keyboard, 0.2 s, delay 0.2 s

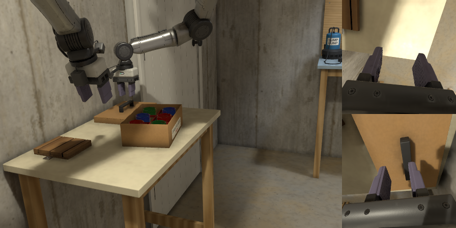R -201 324 1391, 0 100 -1, -94 0 35, 34. L -213 212 894, 13 95 28, 91 0 -41, 55. Base. Camera 426, -2 29 96, 100 5 0

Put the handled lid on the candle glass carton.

R> a1 w1
